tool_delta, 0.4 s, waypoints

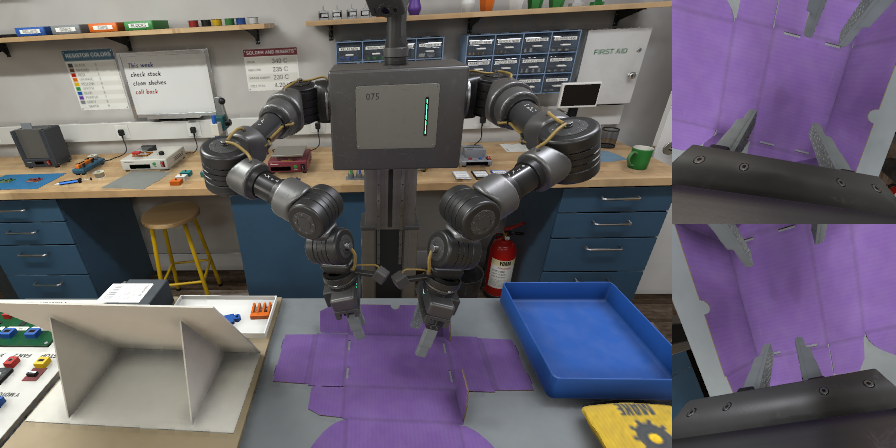R 22 581 616, 25 97 -3, -8 -1 -100, 31. L 144 582 584, -26 96 -5, 6 7 100, 74. Base. Camera 673, -2 47 88, 100 5 0

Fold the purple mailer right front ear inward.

R449411477501483500469 L517525549492506499500 B500500500
